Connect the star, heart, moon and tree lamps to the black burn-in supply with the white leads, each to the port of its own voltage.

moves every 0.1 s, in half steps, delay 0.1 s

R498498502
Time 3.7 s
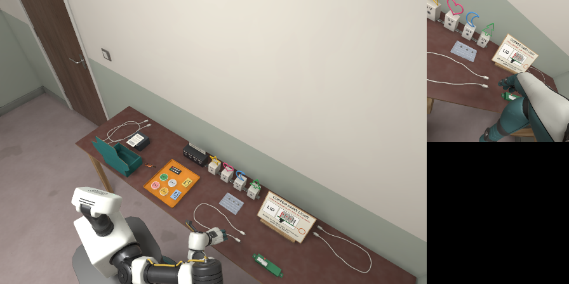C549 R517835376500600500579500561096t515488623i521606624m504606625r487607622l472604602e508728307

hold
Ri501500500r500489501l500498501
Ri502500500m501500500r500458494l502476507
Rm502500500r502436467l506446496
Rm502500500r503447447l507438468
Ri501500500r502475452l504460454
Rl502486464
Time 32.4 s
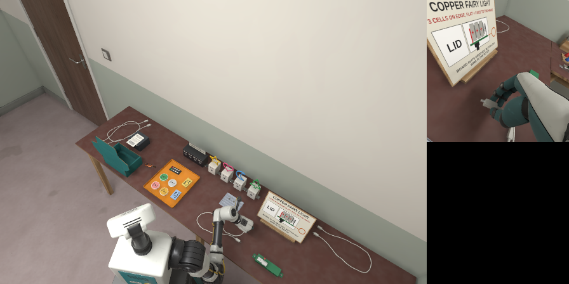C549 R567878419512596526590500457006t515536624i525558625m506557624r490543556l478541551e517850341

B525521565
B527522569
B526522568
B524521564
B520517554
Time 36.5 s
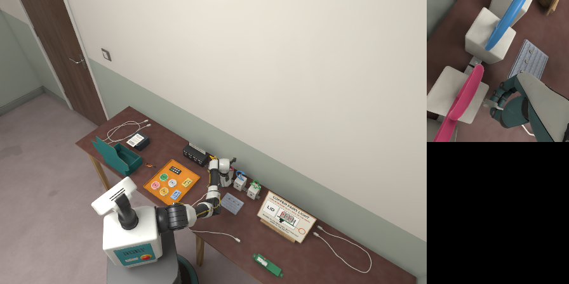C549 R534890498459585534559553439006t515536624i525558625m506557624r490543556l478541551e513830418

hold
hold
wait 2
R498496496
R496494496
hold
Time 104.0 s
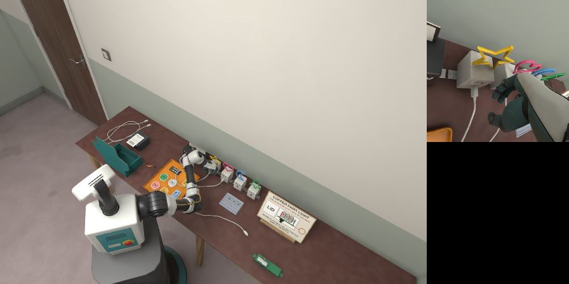C549 R514879508503598480592505539026t515526624i524568625m506567625r490540566l479539559e488841427

R497488490478444498500
R499490490476444500500
R497492490474444499500
R497492488474446499500
R495494487474446501500
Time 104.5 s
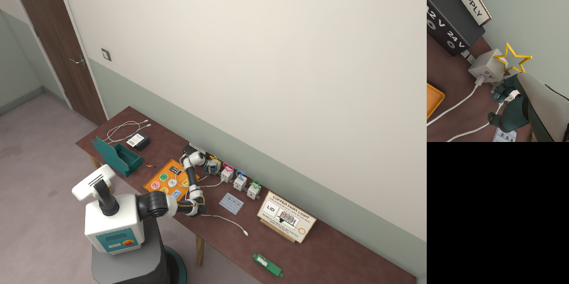C549 R514877505521591465560517579026t515526624i524568625m506567625r490540566l479539559e494839423

R495496487474446503500
R497496490474446503500
R499494492472446503500
R501492492471448505500
R503490494473446507500
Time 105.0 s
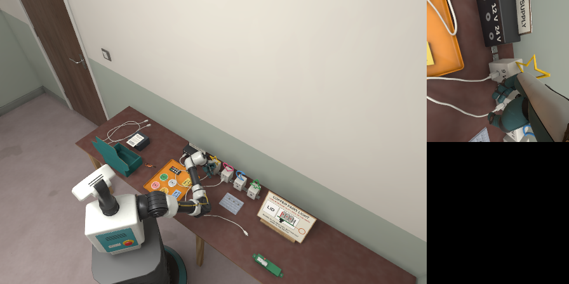C549 R514876502539582458514540591026t515526624i524568625m506567625r490540566l479539559e499836421

R505490494475446509500
R507488495475446511500
R505490492474448513500
R503490490474448515500
R503490490476448520500
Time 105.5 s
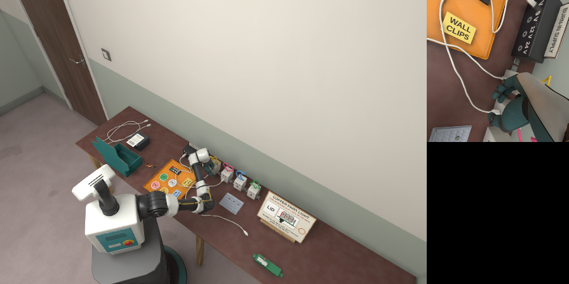C549 R517874500553576462466560572026t515526624i524568625m506567625r490540566l479539559e504830424

R503490490480448522500
R503490488481448524500
R503490486481448526500
R503488486485448527500
R503490486489450529500
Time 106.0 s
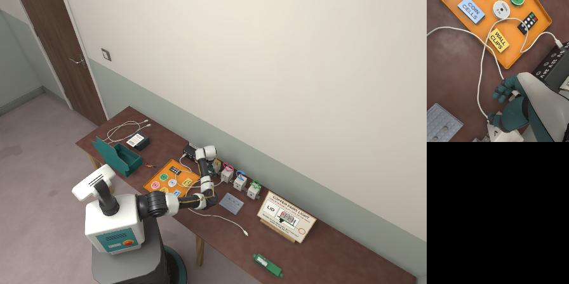C549 R518872498553581474426559532026t515526624i524568625m506567625r490540566l479539559e508824427

R503490488491460525500
R503490492496472520500
R501492494499486510500
hold
hold
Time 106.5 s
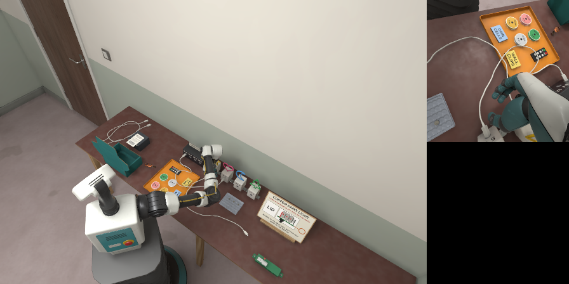C549 R519871496543589484410544501026t515526624i524568625m506567625r490540566l479539559e511819429

hold
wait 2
B497497496
B490491490
R500498496500500500500 B484485484
B479480479
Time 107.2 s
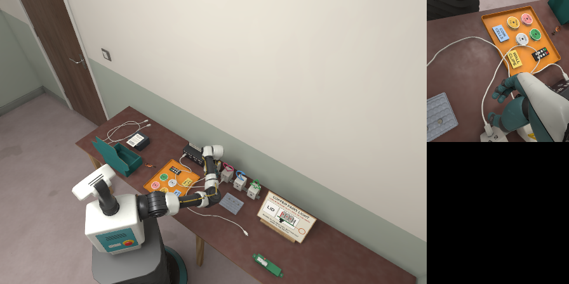C549 R521871494543589483410544502026t515526624i524568625m506567625r490540566l479539559e513819426

R505496492 B475477475
B474476474
B475476474
B478479477
B482483481
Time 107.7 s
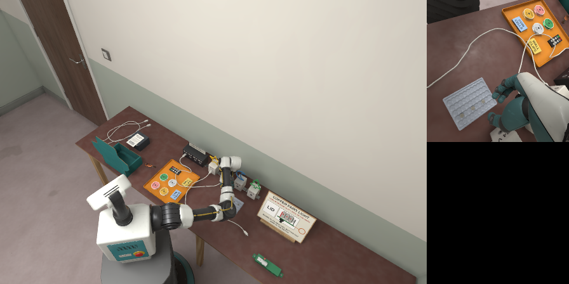C549 R546871475541589480411544510026t515526624i524568625m506567625r490540566l479539559e532819406

B488489488
B494495494
hold
hold
hold
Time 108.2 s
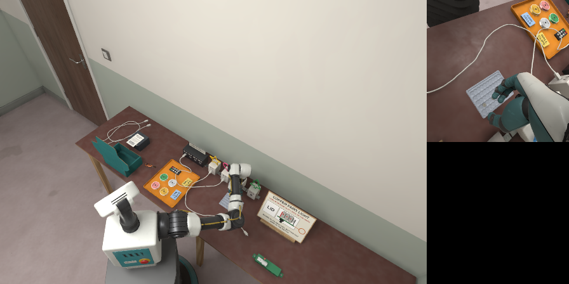C549 R558871462540589478411544514026t515526624i524568625m506567625r490540566l479539559e540819397

hold
hold
hold
hold
hold
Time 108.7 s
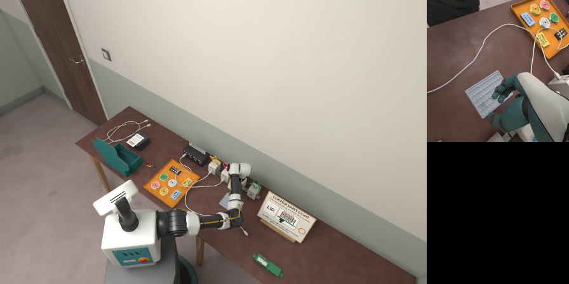C549 R558871463540589478411544514026t515526624i524568625m506567625r490540566l479539559e540819397

R502502484496492504500
R508508465491482507500
R512516443488470515500
R516522425486462521500
R513528413487456529500
